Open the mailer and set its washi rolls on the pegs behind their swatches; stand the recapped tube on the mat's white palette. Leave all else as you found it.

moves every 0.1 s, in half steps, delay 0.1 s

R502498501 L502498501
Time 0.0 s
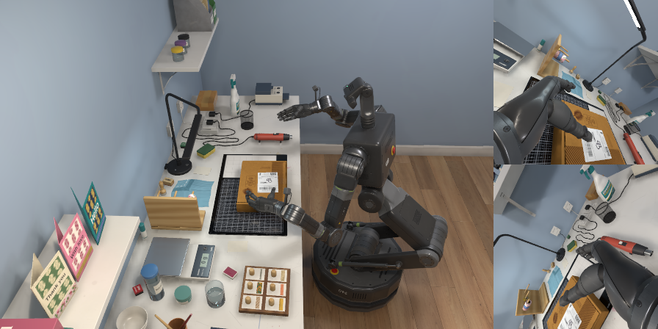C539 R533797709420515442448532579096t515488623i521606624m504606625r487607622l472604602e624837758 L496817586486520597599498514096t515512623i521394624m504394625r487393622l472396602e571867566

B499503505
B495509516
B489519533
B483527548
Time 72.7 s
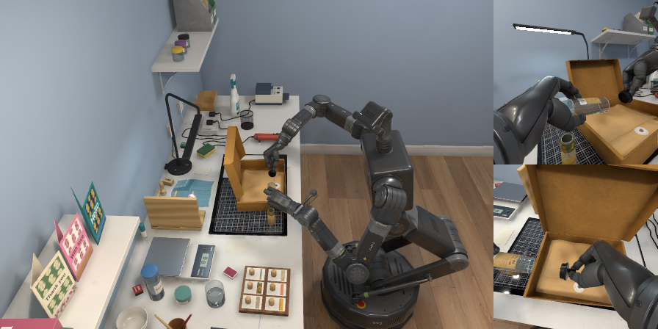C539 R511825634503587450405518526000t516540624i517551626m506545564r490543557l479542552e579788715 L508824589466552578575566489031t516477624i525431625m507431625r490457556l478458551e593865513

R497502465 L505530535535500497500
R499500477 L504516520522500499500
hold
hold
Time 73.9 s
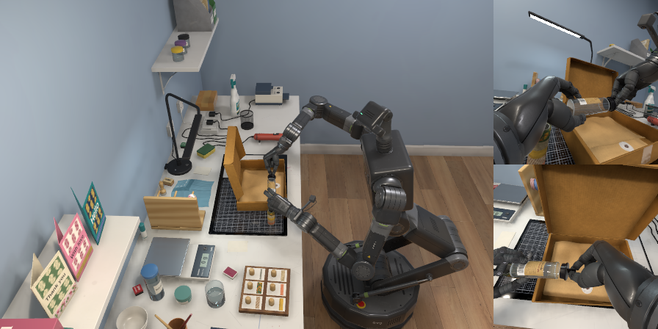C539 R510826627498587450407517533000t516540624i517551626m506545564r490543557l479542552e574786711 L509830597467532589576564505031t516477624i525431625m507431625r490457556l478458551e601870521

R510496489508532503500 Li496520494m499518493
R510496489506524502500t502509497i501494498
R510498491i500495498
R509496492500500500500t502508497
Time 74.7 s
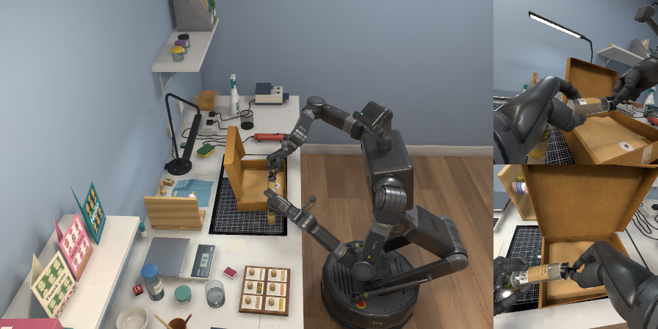C539 R511826625490588453413515546000t516541624i516553626m506545564r490543557l479542552e571785707 L509830597467532589576564505032t516477624i524431625m507431625r490457556l478458551e601870521

R490500492492468497500
R490500492494474500500
R494500494496484501500
R499498497
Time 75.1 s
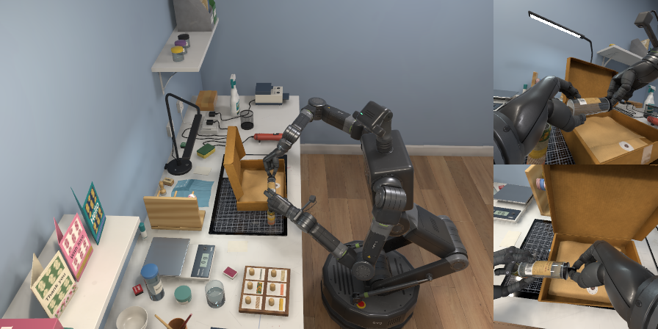C539 R509826623503586449405519526000t516541624i516553626m506545564r490543557l479542552e573788709 L509830597467532589576564505032t516477624i524431625m507431625r490457556l478458551e601870521

hold
Rt501506498i501493498 Lt503462484
hold
R501498496
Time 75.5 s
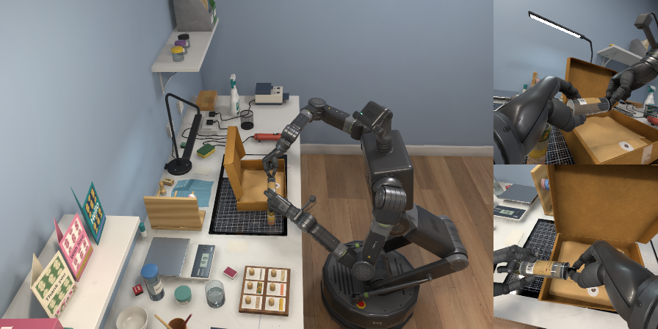C539 R509826623504585448405519523000t516541624i516553626m506545564r490543557l479542552e573789710 L509830597467532589576564505031t516477624i524431625m507431625r490457556l478458551e601870521

R501498490e492492491
R501500485
R499500483
R501498484t502509497i501492497
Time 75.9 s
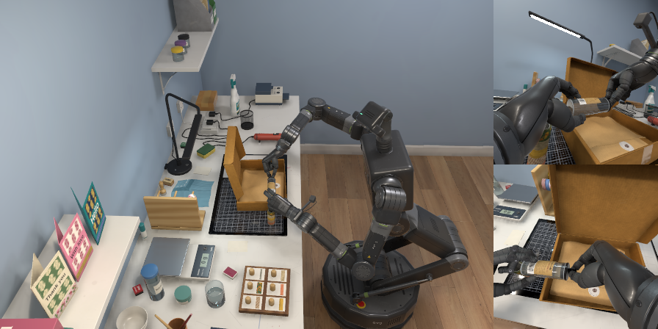C539 R509827622504585448405519523000t515541624i516552626m506545564r490543557l479542552e572788709 L509830596467532589576564506031t516477624i524431625m507430625r490457556l478458551e601870521

R501498484t503510497i502490496m500500499l500500499
R503498484t504511496i502488495r499500499
R504498489t505512496i503486495
R504498495t506513495i503484494
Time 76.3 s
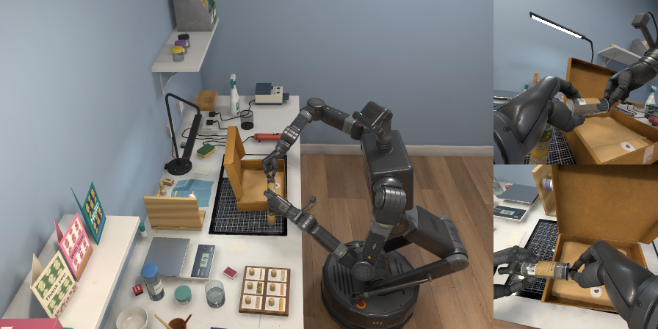C539 R508827621504586448405519524000t513542623i516553626m506545563r490543557l478542551e571788708 L508830596466532589576564506031t515477624i524431625m507430625r490457556l478458551e601870521

R504496506i503483493
R505494510t505513495
R504494512
R503496509
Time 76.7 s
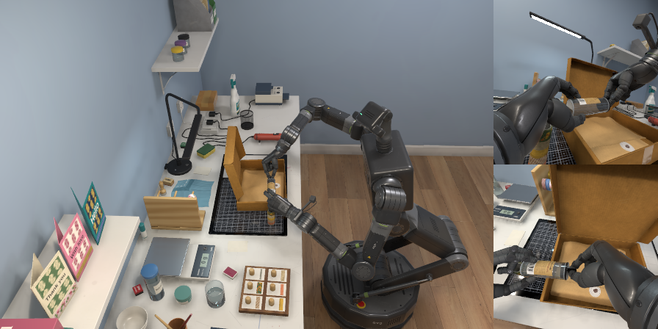C539 R509827622504585448405519524000t516542624i521552626m506545563r490543556l478542551e572788709 L509830596466532589576564506031t516477624i524431625m507431625r490457556l478458551e601870521

R501496509
hold
hold
hold
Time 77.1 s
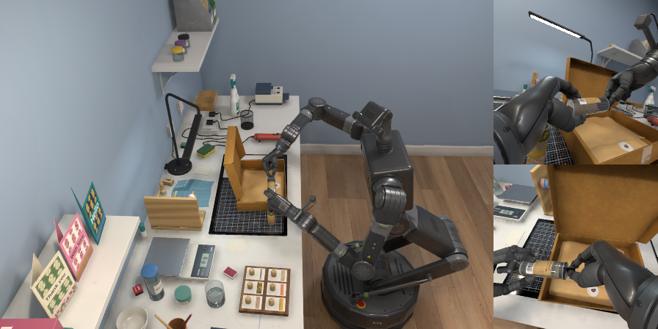C539 R509826623504585448405519523000t518541624i522551626m506545563r490543556l478542551e573788710 L509830597467532589576564506031t517477624i524430625m507431625r490457556l478458551e601871522

R501498498 Lt501471491i498515496m499514495
R501498496 Lt500490498i499505499m500505499
Lt500501500i500499500m500499500
Lt500501500
Lt500501500i500498500m500498500
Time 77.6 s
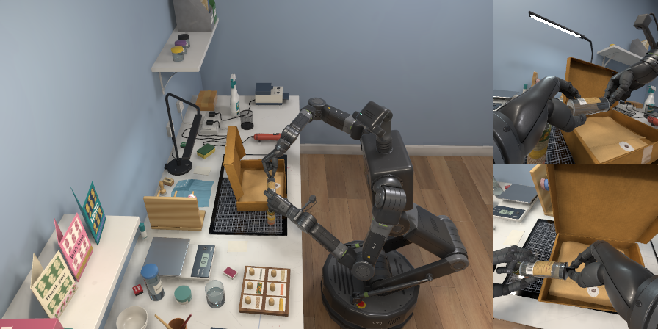C539 R509827623504585448405519523000t518541624i522551626m506545563r490543556l478542551e573788709 L509830597467532589576564506034t517479624i524430626m507430626r490457556l478458551e601871522

Rt502515494i498484493 L503496497t500501500i500498500m500498500
L506492481t500504500i500494500m500494500r500501501l500501501
R503496499502498501500t502513495i499487494 L511488461t499510500i500490500m500490500r500501502l500500503
R503486505511492506500t503508498i501493498m500501499 L515486450t499513500i500486500m500486500r500502506l500501503
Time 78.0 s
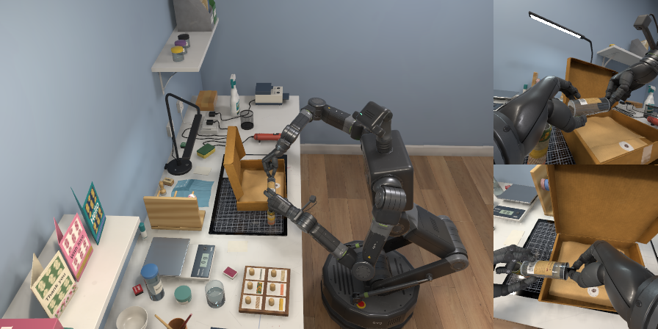C539 R509826623504585448405519523000t516541624i516551625m506545563r490543556l478542551e573788709 L509830596467532589576564505040t517481624i524426626m507427626r490457556l478458551e602870520

R502474511521486513500t502506498i501494498m500501500 L516484446t499512500i500488500m500488500r500501504l501502506
R504464518530478518500m500500501 L515484448t499507500r500503504l501501503
R506464521532478519500l500500501 L515486455r500502503l500500503
R504474514523484514500t502509497i500496499r500500501 L510490472m499499500r500501503l500500502
